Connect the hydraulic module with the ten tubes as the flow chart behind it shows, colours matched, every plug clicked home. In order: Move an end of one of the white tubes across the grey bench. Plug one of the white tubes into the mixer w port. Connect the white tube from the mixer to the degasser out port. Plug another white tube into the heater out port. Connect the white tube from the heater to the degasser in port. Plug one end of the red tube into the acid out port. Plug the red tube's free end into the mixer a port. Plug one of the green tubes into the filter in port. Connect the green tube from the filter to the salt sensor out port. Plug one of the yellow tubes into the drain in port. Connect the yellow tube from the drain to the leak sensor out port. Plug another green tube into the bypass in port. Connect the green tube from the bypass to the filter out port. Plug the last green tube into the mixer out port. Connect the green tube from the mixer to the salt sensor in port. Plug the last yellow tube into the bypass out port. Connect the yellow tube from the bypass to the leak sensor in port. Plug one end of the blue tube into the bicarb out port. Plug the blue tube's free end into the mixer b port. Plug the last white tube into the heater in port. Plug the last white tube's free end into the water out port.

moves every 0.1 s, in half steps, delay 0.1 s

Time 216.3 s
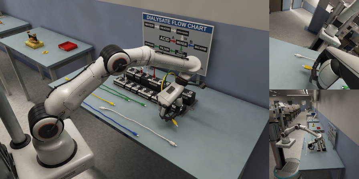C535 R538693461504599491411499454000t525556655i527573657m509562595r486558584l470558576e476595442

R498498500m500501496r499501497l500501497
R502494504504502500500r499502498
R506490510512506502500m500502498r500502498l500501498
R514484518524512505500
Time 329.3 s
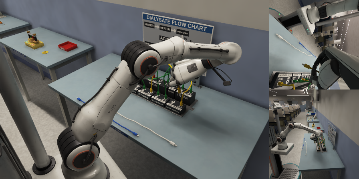C535 R546646481477573565406500466000t525556654i527573656m509564589r485561580l469559572e502577405

R508438592556502519500
R503474602550502517500
R500540576534502513500
R497598534518502506500
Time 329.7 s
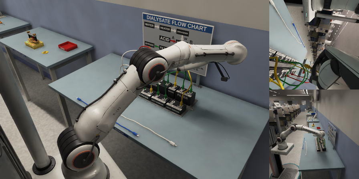C535 R547631501469540586406499466000t525556654i527573656m509564589r485561580l469559572e509586409

R498628504
R498632496
R498628496
R498610496
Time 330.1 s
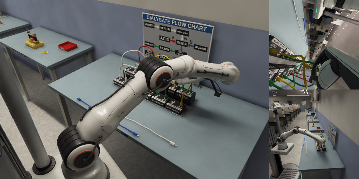C535 R547656506468532589406499466000t525556654i527573656m509564589r485561580l469559572e514596413

R496586496
R498560498
R498538498
R498520498
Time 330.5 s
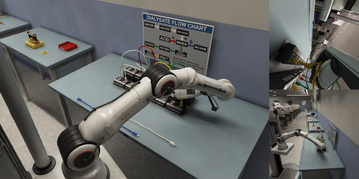C535 R547675506468532589406499467000t525556654i527573656m509564589r485561580l469559572e518604415

R498506498
hold
hold
hold
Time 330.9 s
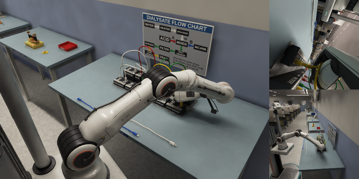C535 R547678506469533589406499467000t525556654i527573656m509564589r485561580l469559572e518605416

hold
hold
R498498500
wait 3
R494502504502500502500
R490506508504500506500
R488510512504500508500
